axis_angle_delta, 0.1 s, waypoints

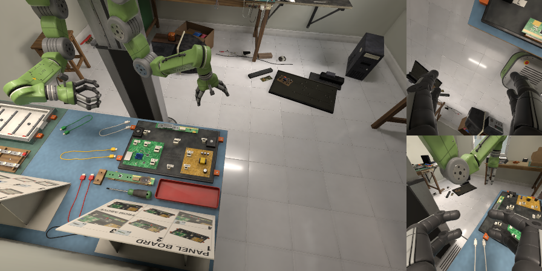R 277 56 230, -50 77 -39, 84 54 0, 44, tips 18 -30 130, 18 30 131, -18 30 131, -18 -30 131. L 126 525 140, -17 20 -96, 35 -90 -25, 126, tips 18 74 147, 18 -74 147, -18 -74 147, -18 74 147. Base. Camera 811 577 825, -55 -7 -83, -15 99 1

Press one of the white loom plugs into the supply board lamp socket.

right position: 0.0 -0.2 -1.0; rotation: 0.98 -0.17 -0.08 0.1; gripper: 4.4; thumb: 0.0 0.0 0.0; index: 0.0 0.0 -0.1; middle: 0.0 0.0 -0.1; ring: 0.0 0.0 -0.1
left position: 0.0 -0.1 0.1; rotation: 0.95 -0.27 -0.18 0.1
base: 0.0 0.0 0.0
